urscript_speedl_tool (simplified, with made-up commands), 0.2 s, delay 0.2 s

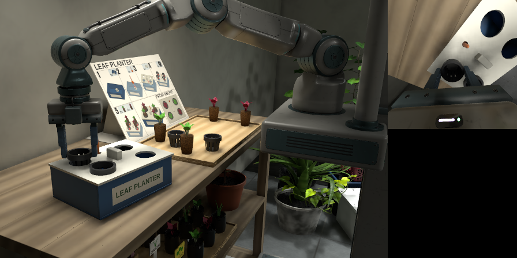R -258 293 804, 1 100 0, 99 -1 14, 56. Base. Camera 404, 0 28 96, 100 -1 0

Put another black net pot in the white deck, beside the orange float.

speedl(in_tool([-0.001, 0.001, 0.014, 0.00, 0.00, 0.00]), a=5)
rq_move(129)
set_base([0.000, 0.000, 0.00])
